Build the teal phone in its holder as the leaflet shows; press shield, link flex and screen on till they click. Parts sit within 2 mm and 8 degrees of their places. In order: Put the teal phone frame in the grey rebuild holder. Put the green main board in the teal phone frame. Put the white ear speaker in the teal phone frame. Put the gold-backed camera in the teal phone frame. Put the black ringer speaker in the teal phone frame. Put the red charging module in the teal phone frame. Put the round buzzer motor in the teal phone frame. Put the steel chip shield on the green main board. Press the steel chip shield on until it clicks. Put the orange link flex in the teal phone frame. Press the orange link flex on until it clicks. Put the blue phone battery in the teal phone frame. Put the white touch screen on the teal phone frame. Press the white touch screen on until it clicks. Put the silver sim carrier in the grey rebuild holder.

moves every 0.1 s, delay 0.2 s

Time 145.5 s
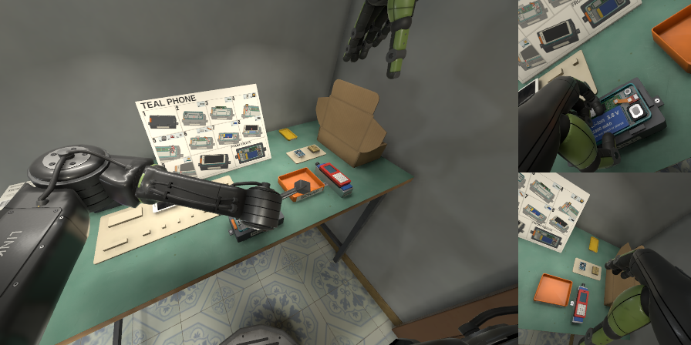C542 R547517337500600501482499598096t515488623i521606624m504606625r487607622l472604602e605500267 L500615323513599503544497410016t517475607i517433609m506455565r490457557l478459552e430552300 E490542

hold
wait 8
Lt499499499i500503499
Lt499500500i500501500
Lt500502500i500498500
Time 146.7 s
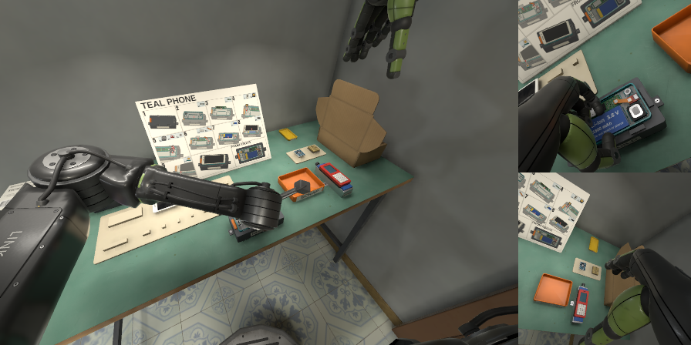C542 R547517337500600501482499598096t515488623i521606624m504606625r487607622l472604602e605500268 L500615323513599503544497410016t517475607i517433609m506455565r490457557l478459552e430552300 E490542

Lt500505501i500496500
Lt500504500
hold
Lt500499499i500498499m500501503r500500502l500501502
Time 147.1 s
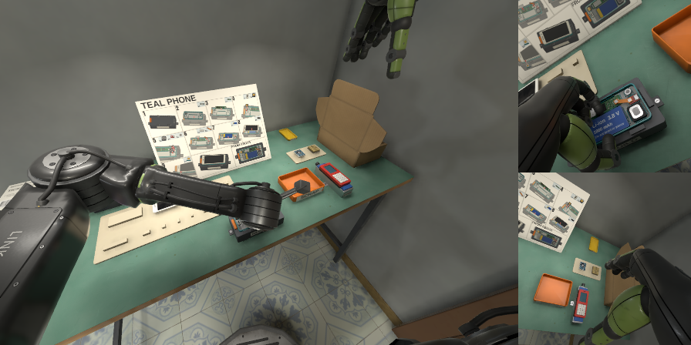C542 R547517337500600501482499598096t515488623i521606624m504606625r487607622l472604602e605500268 L500615323513599503544497410022t517479607i517430609m506455565r490457557l478459552e430552300 E490542

Lm500501505r500500504l500500503
L499498499i500500499m500500506r500500504l500500504
L499495499m500500505r500502505l500500503
L499489499m500500504
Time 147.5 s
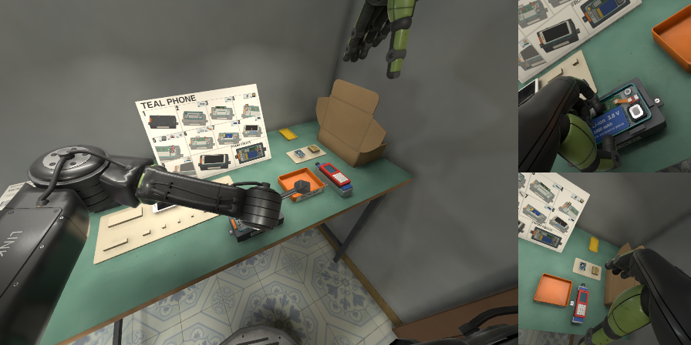C542 R547517337500600501482499598096t515488623i521606624m504606625r487607622l472604602e605500267 L500615323513599503544497410021t517478606i517428608m506456570r490458561l478459555e430552300 E490542

L499481499m500501503r500502503l501502503
L499482498r500500502l501502503
Lr500500502
L499498499
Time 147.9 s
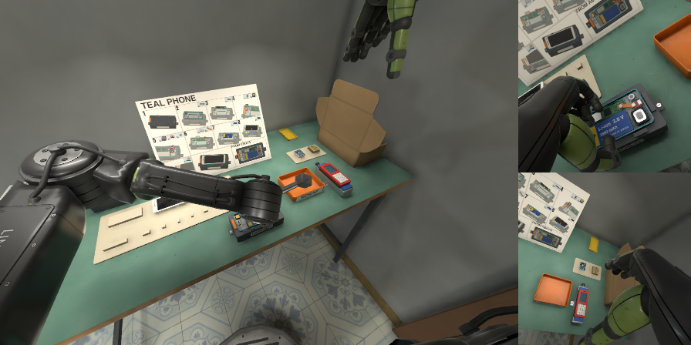C542 R547517337500600501482499598096t515488623i521606624m504606625r487607622l472604602e605500267 L500609323513599503544497410020t517478606i517429608m506457574r490460565l479461558e429549300 E490542

hold
hold
L499492499
L499486499
L499489499
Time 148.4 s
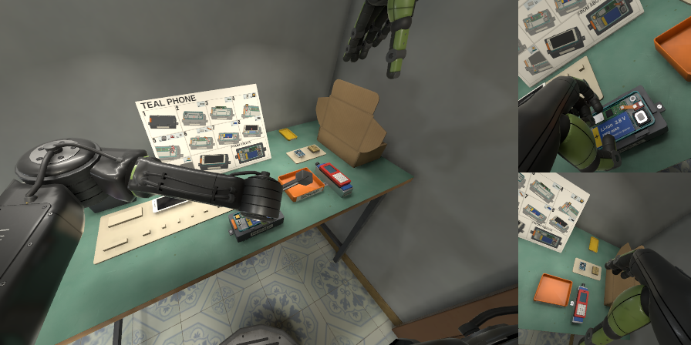C542 R547517337500600501482499598096t515488623i521606624m504606625r487607622l472604602e605500267 L500608323513599503544497410020t517478606i517429608m506457574r490460566l479461559e429549300 E490542

hold
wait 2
Lt500500501i500499502m500500501
Lt501505509i500492511m500499512
Lt502517516i501479517m499488533
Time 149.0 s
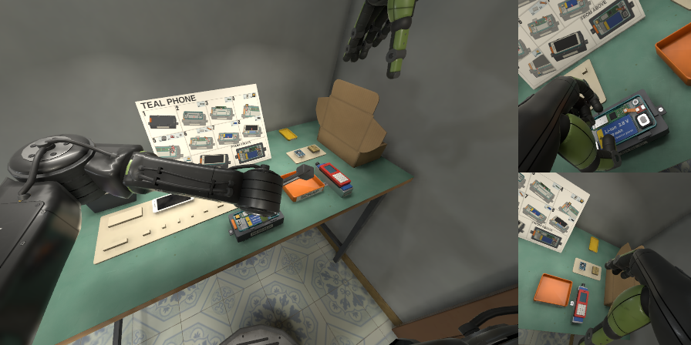C542 R547517337500600501482499598096t515488623i521606624m504606625r487607622l472604602e605500267 L500605324513599503544497410020t517478606i517428608m506457574r490460566l479461559e429547300 E490542

Lt500528516i504473514m499458547
Lt499528508i505477505m500445538
Lt497517501i506488500m502451517
Lt498508498i504495499m501472502
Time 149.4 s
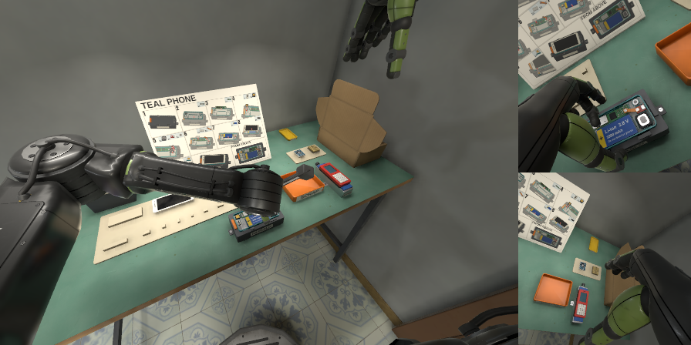C542 R547517337500600501482499598096t515488623i521606624m504606625r487607622l472604602e605500267 L500605324513599503544497410080t518505625i520399625m505421623r490460566l479461559e429547300 E490542

Lt498503499
Lm500496499
L498495499t499489501i500511501m500511500
L494488500
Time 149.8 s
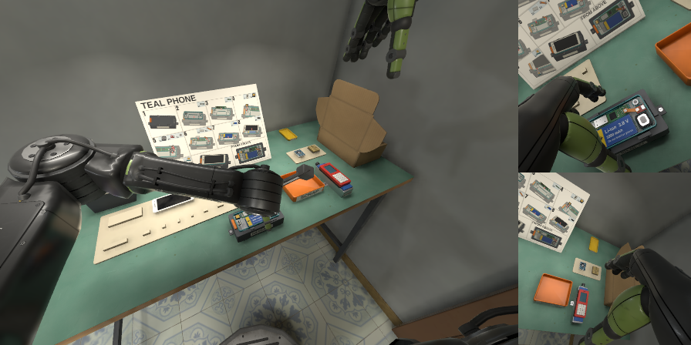C542 R547517337500600501482499598096t515488623i521606624m504606625r487607622l472604602e605500267 L500605324513599503544497410096t515512623i524394624m506394625r490460566l479461559e429547300 E490542

L483483504t500487501i500512500m500512500
L469484509499500501500t500495500i500504500m500504500e472488490
L456489513499500502500t500496500i500503500m500504500
L447493515499500503500t500495500i500502500m500502500r500500499
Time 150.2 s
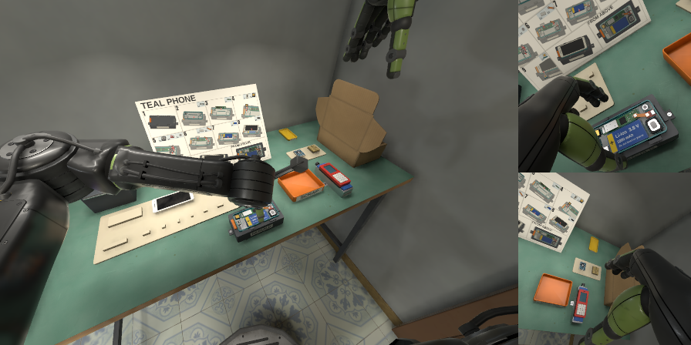C542 R547517337499600501482499598096t515488623i521606624m504606625r487607622l472604602e604500267 L493599326513599503544497410076t515499625i524408625m506407626r490460566l479461559e421544297 E490542

L443498516499500504500t500499500i500501500m500502500r500500501
L442502517499500504500t500496500i500502500m500502500r500500499e459501476
L443505517499499504500t500501500i499500500m500501500r500500501e462502475
L443506518500499504500i500499500e467503475
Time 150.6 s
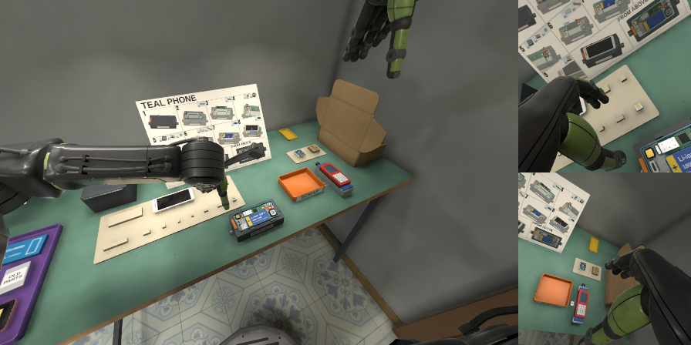C542 R547517337500600501482499598096t515488623i521606624m504606625r487607622l472604602e605500267 L469599333508600501544497410071t515496624i524410625m506409626r490460566l479461559e402543288 E490542

L443509517500500504500t500502500i500499500
L444513517499500503500
L450517515499499503500
L461519511
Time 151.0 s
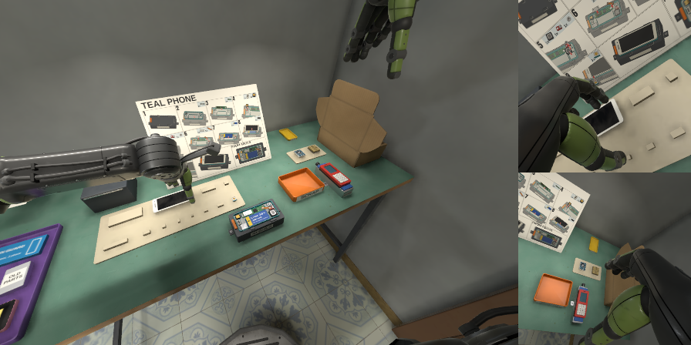C542 R547517337500600501482499598096t515488623i521606624m504606625r487607622l472604602e605500268 L443603341503600499545498411072t515496624i524409626m506410626r490460566l479461559e389547276 E490542

L474518507
L487516503
L496510501e500501500
Le501498501
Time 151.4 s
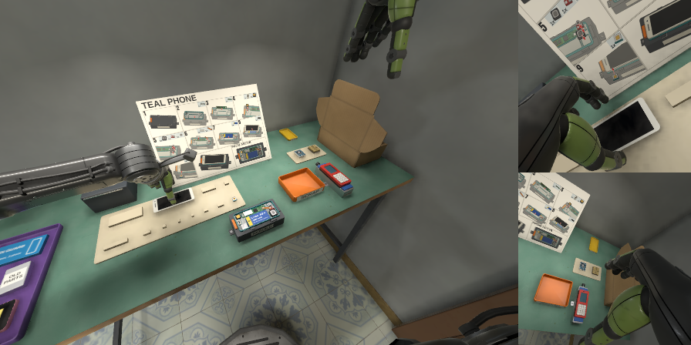C542 R547517337500600501482499598096t515488623i521606624m504606625r487607622l472604602e605500268 L431612345501600499545499411072t515496624i524409626m506410626r490460566l479461559e385551272 E490542

hold
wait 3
L500500499
L500502499
L500504498
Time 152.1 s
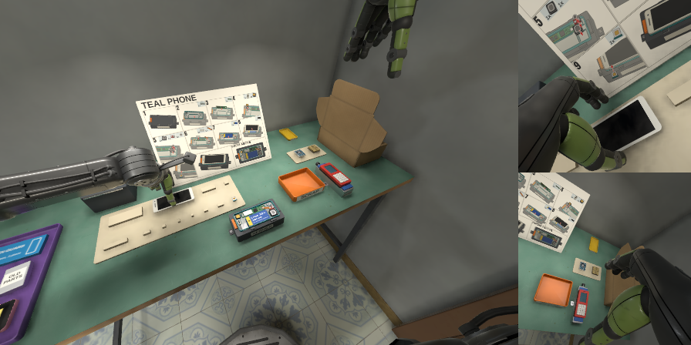C542 R547517337500600501482499598096t515488623i521606624m504606625r487607622l472604602e605500268 L431613345501600499545499411072t515496624i524409626m506410626r490460566l479461559e385551272 E490542

L500504498
L499504499
L499504499
L500505498
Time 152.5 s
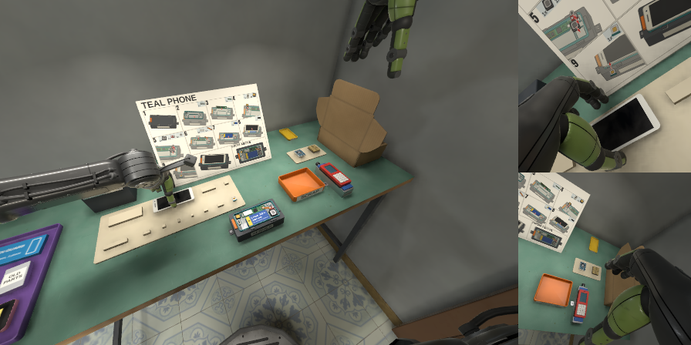C542 R547517337500600501482499598096t515488623i521606624m504606625r487607622l472604602e605500268 L431615345501600499545499411072t515496624i524409626m506410626r490460566l479461559e385552272 E490542

L500505499500500501500
L500504499
L500504499
L500505499
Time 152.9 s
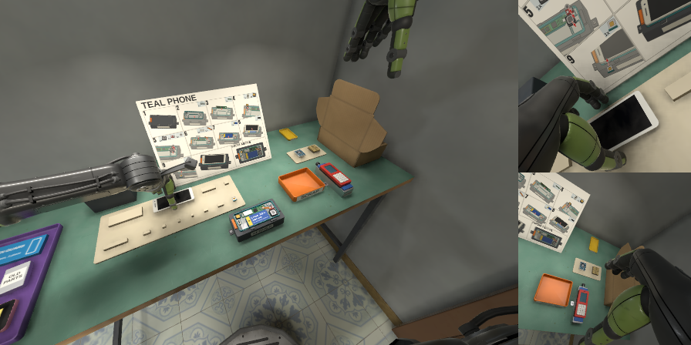C542 R547517337500600501482499598096t515488623i521606624m504606625r487607622l472604602e605500268 L430617345500600499545499411072t515496624i524409626m506410626r490460566l479461559e385553272 E490542

L500505499
L500503499
L500499499
hold
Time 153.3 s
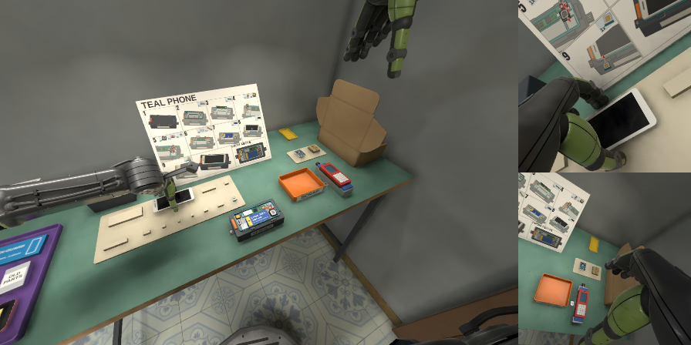C542 R547517337500600501482499598096t515488623i521606624m504606625r487607622l472604602e605500268 L430619345500600499545499411072t515497624i524409626m506410626r490460566l479461559e385554273 E490542

hold
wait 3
L500498499501499500500t500495500i500504500m500505500
L500497499
Li500504500m500505500
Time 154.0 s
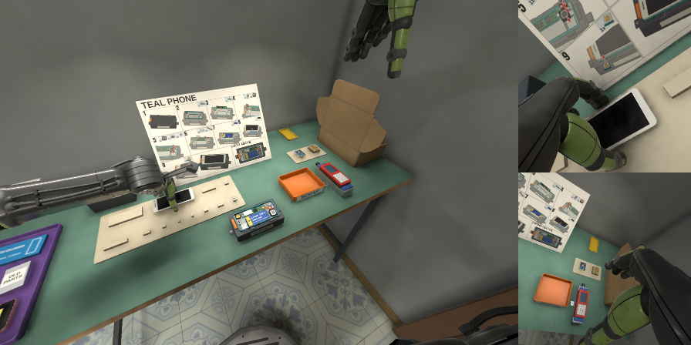C542 R547517337500600501482499598096t515488623i521606624m504606625r487607622l472604602e605500268 L430619344500600500546500411070t515496624i524410625m506411626r490460566l479461559e385554272 E490542

Lt500496500i500505500m500505500
Lt500496500m500505500
Lt500496500i500505500m500505500
Lt500501500i500505500m500502500
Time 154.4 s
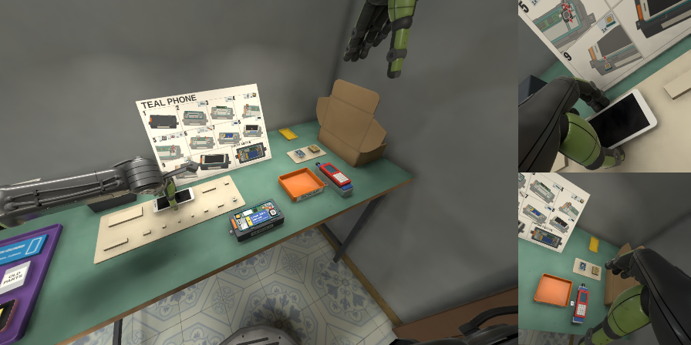C542 R547517337500600501482499598096t515488623i521606624m504606625r487607622l472604602e605500268 L430619344500600500546500411058t515490624i523416625m506417626r490460566l479461559e385554272 E490542

Lt500501500i500505500m500500499
Lt500498500i500500499m500501499
Lt501492500i500501500m500503499r500500498l500500499
Lt501488500i500502500m500505500r500500497l501500497
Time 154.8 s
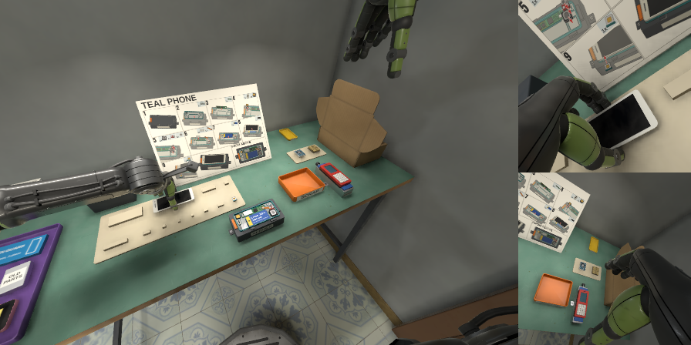C542 R547517337500600501482499598096t515488623i521606624m504606625r487607622l472604602e605500267 L430619344500600500546500411057t515492624i524420625m506419625r490460566l479461559e385554272 E490542

Lt501490499
L500497499t500491499i500505499m500506499r500500497l501499497
L501489499r500500497l501499497
L504481498i499505500r500500497
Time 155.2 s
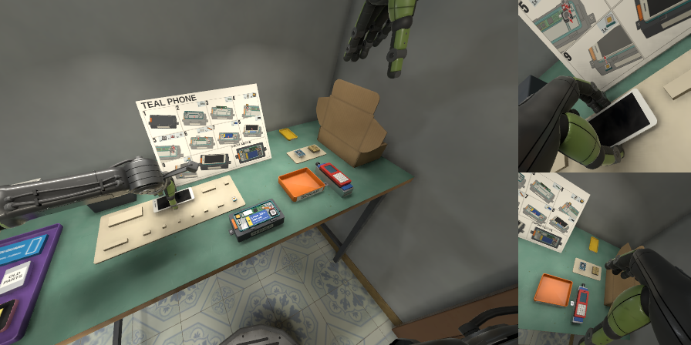C542 R547517337500600501482499598096t515488623i521606624m504606625r487607622l472604602e605500267 L430618344500600500546500411055t515489624i524419625m506419625r490460563l479461556e385554272 E490542

L516476494i499504500r500500497l500500498
L530474490
L544475488r500499497l500500498e519486520
L554481485500501499500e528487526
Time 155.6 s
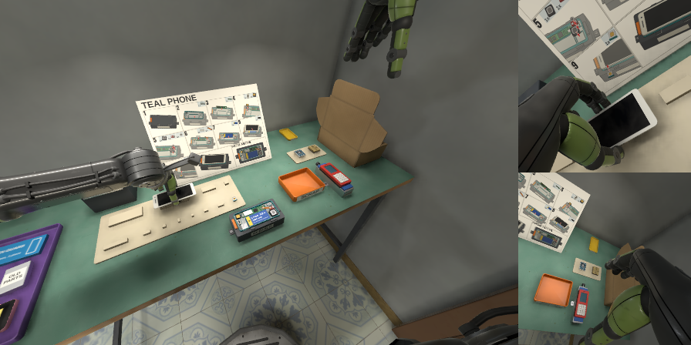C542 R547517337500600501482499598096t515488623i521606624m504606625r487607622l472604602e605500268 L438609343500600500546500411055t515489624i523419625m506420625r490460560l479460553e387550275 E490542

L558485484e533489528
L558489483r499499498l500499499e538492529
L558491483499500500500e544494529
L558494483e547496527
